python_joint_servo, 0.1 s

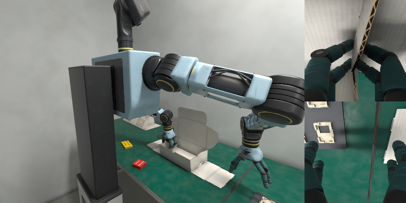R joints 49 74 -82 103 69 -65 -56, 386 -386 904, 0 -5 -100, 1 100 -5, 112, tips 19 -66 131, 19 66 131, -19 66 131, -19 -66 131. L joints 43 30 -83 96 39 -74 -19, 399 80 849, 15 0 -99, -1 100 -1, 0, tips 18 5 129, 19 -7 131, -19 -7 130, -19 5 129. Torso joints 845. Base. Camera -298 -567 1337, 64 75 -19, 76 -65 -2
right.servo_j([0.862, 1.298, -1.423, 1.795, 1.197, -1.126, -0.974])
right.gripper.move(0.112)
right.move_thumb(0.019, -0.066, 0.131)
right.move_index(0.019, 0.066, 0.131)
right.move_middle(-0.019, 0.066, 0.131)
right.move_ring(-0.019, -0.066, 0.131)
left.servo_j([0.749, 0.516, -1.457, 1.672, 0.689, -1.297, -0.330])
left.gripper.move(0.000)
left.move_thumb(0.018, 0.005, 0.129)
left.move_index(0.019, -0.007, 0.131)
left.move_middle(-0.019, -0.007, 0.130)
left.move_ring(-0.019, 0.005, 0.129)
torso.move(0.845)
base.move(0.000, 0.000, 0.000)

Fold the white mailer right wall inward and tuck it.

right.servo_j([0.859, 1.160, -1.445, 1.600, 1.199, -1.087, -1.027])
right.move_index(0.019, 0.067, 0.131)
right.move_middle(-0.019, 0.067, 0.131)
right.move_ring(-0.019, -0.067, 0.131)
left.servo_j([0.743, 0.496, -1.463, 1.612, 0.703, -1.276, -0.355])
left.move_thumb(0.019, -0.016, 0.116)
left.move_index(0.019, 0.026, 0.106)
left.move_middle(-0.019, 0.029, 0.104)
left.move_ring(-0.019, -0.028, 0.105)
torso.move(0.844)
